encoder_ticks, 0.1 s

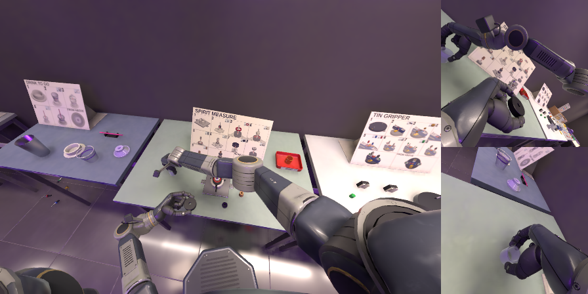R joints -23 59 -74 27 50 -34 19, 569 190 34, 0 0 -100, 77 64 0, 34, tips 15 19 124, 24 68 126, 6 68 126, -10 41 66, -21 39 59. L joints 43 -12 -11 82 86 -96 -21, 331 80 135, -21 -98 1, -98 21 0, 28, tips 15 -17 124, 15 -74 125, 7 -45 62, -10 -43 56, -22 -42 50. Torso joints 723. Base. Head -9 50. Camera 110 -10 730, 64 -10 -76, -15 -99 0
1784,2724,1207,2355,2614,1666,2259,34,15,19,124,24,68,126,6,68,126,-10,41,66,-21,39,59,2537,1907,1921,2979,3021,952,1814,28,15,-17,124,15,-74,125,7,-45,62,-10,-43,56,-22,-42,50,723,0,0,2048,1950,2614

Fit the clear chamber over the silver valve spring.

1786,2725,1207,2358,2613,1664,2261,17,16,34,122,23,61,124,6,65,124,-10,41,63,-21,39,57,2537,1907,1921,2979,3021,952,1814,13,16,-35,121,16,-57,122,7,-44,63,-10,-43,56,-21,-42,50,723,0,0,2048,1948,2614
